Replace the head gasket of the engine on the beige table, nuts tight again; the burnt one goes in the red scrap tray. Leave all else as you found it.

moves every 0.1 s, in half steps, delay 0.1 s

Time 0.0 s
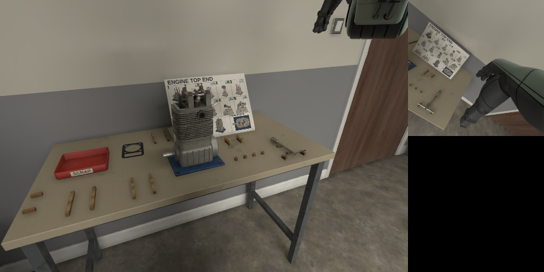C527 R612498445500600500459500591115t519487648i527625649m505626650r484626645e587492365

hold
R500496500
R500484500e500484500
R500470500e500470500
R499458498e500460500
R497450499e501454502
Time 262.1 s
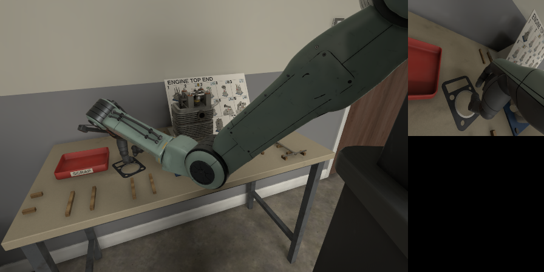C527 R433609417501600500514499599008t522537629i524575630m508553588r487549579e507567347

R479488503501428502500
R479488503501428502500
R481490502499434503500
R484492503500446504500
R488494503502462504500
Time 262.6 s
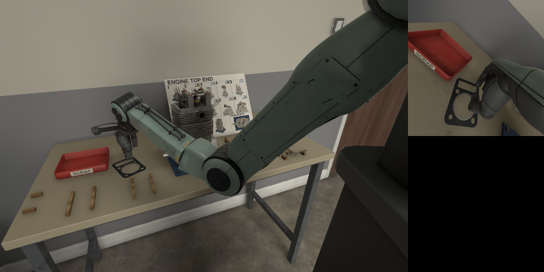C527 R427606418501600501448500585007t522537629i524575630m508552589r487549579e516572348

R495496502
R498498501498496501500
hold
hold
hold
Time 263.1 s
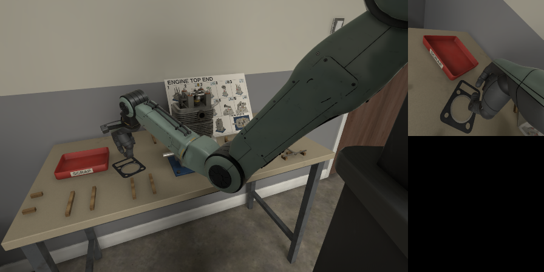C527 R426605418500600501433499575007t522537629i524575630m508552589r487549579e517571350

hold
hold
R499528498501498502500
R499552498
R499552498
R500538500501498502500
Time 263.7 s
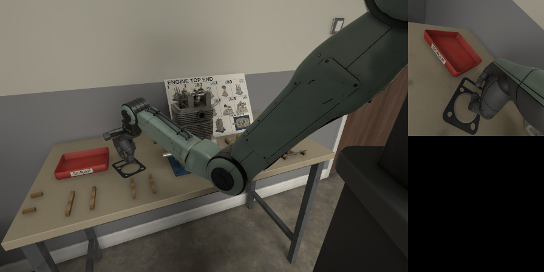C527 R425612418499600501433498574007t522537629i524575630m508552589r487549579e518572349

R502520499
hold
hold
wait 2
R500502500
R500506500
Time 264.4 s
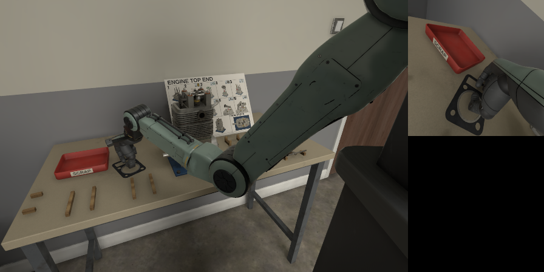C527 R425616418498600502432498573007t522537629i524575630m508552589r487549579e519573349

R500506500
R500508500
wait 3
Rt500503500i500497500
Rt500504500i500496500
Ri500496500
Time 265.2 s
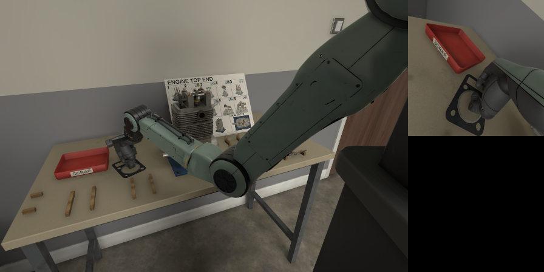C527 R425616418498600502432497573006t522538628i524574630m508552589r487549579e519573349

Ri500496501
Rt500502501i500496501
Ri500496501
R502508499t500499500i500500501
Rt500501499i500499499m500500499
Rt501503498i501497498m500500497r500500497
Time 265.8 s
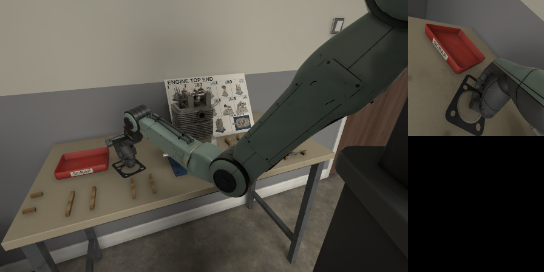C527 R425616418497600502432497573001t522541629i524569631m508552589r487549579e519573349

Rt501505498i501495498m500500496
Rm500500496r500500496
R501508497m500500496r500500497
Rt501506498m500500496r500500497
Rm500500496r500500497
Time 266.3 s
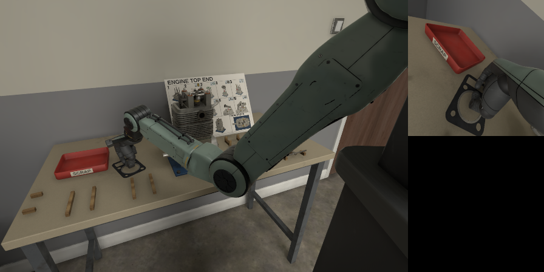C527 R425616418498600502432497574001t522541628i525569630m508553583r487549575e519573349

Rm500500496r500501497
hold
Rm500500497r500501497
R501508497499508498500
R503508497499524498500m500501497r500501497
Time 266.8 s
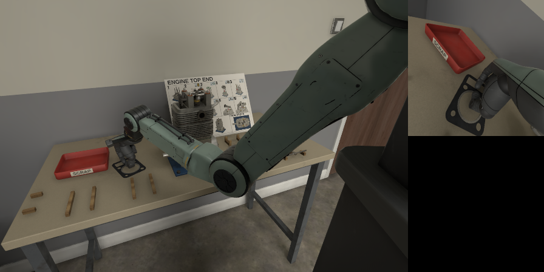C527 R425616418498600502433497574001t522541628i525569630m508553578r487550570e519573349

R505506496499534498500
R505506498499536498500
R504506498500538500500t501505498r500501499
R504508498500538500500
R504508498499538498500
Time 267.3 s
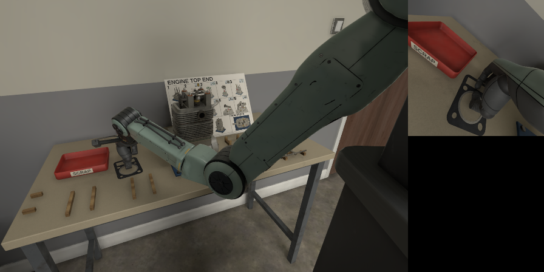C527 R426616418498600502460498592001t522541628i525569630m508554576r487551568e516573347

R505508496499538498500
R505508496501538497500
R505508496501536497500
R505508496499536498500
R504506494499538498500
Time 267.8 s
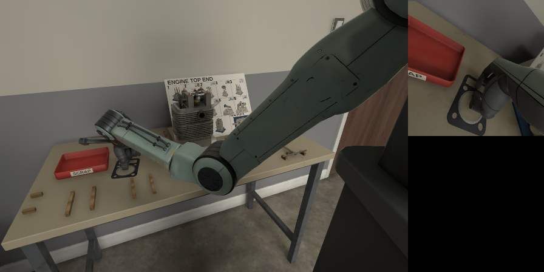C527 R427616417498600502494498600001t522541628i525569630m508554576r487551567e510569346

R503506486499534498500
R501506471499526498500
R498506460499522498500
R498508455499520498500
R496508460499508498500
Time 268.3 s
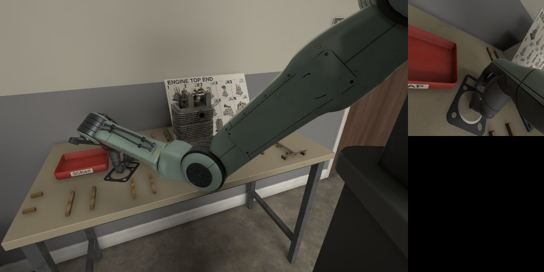C527 R427616411499600502521498598001t522541628i525569630m508554576r487551567e504565344

R495506467499486498500
R496506471499472498500
R496508471499466498500
R494506472499466498500
R494506472499468498500
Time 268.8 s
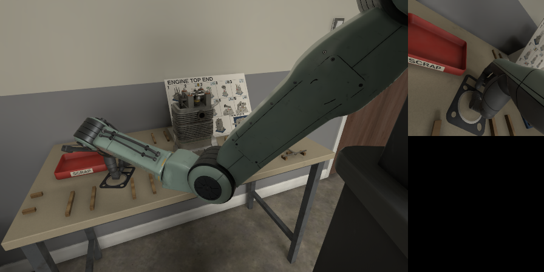C527 R425616403499600503503497600001t522541628i525569630m508554576r487551567e507569340

R495506474497468499500
R494506472498466501500
R496506471500466500500
R496506471500466500500
R502506460500474500500
